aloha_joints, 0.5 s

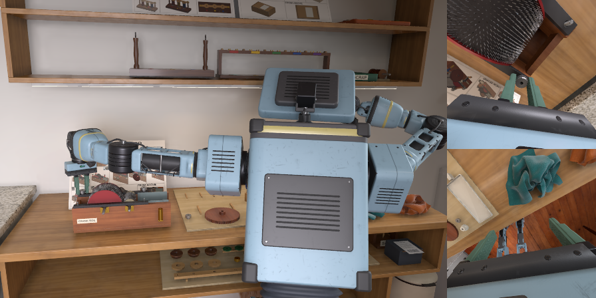R joints 138 49 -85 119 -64 102 -106, 381 -204 280, 0 0 -100, 0 -100 0, 110. L joints 87 97 -64 50 93 -91 -6, 239 831 125, 0 1 -100, -65 76 1, 24. Torso joints 433. Base. Camera -1116 146 654, 97 9 -24, 10 -99 2
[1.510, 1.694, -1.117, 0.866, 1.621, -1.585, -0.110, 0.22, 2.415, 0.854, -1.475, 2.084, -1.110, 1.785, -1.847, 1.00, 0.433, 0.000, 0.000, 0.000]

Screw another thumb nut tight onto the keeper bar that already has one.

[1.607, 1.682, -1.185, 0.857, 1.589, -1.604, -1.208, 0.13, 2.411, 0.855, -1.478, 2.085, -1.113, 1.783, -1.848, 1.00, 0.434, 0.000, 0.000, 0.000]
